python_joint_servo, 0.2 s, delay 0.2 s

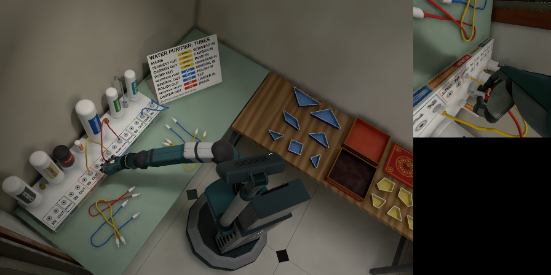R joints -64 27 96 -2 -75, 390 610 150, 79 29 -54, -42 90 -13, 3, tips 17 33 107, 18 56 108, 6 45 63. Torso joints 480. Base. Camera -260 534 1580, 38 -26 -89, -37 -92 11
arm.servo_j([-1.116, 0.465, 1.675, -0.034, -1.308])
arm.gripper.move(0.003)
arm.move_thumb(0.017, 0.033, 0.107)
arm.move_index(0.018, 0.056, 0.108)
arm.move_middle(0.006, 0.045, 0.063)
torso.move(0.480)
base.move(0.000, 0.000, 0.000)

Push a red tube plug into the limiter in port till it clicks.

arm.servo_j([-1.112, 0.626, 1.563, -0.212, -1.220])
arm.gripper.move(0.000)
arm.move_thumb(0.019, 0.051, 0.097)
arm.move_index(0.022, 0.040, 0.097)
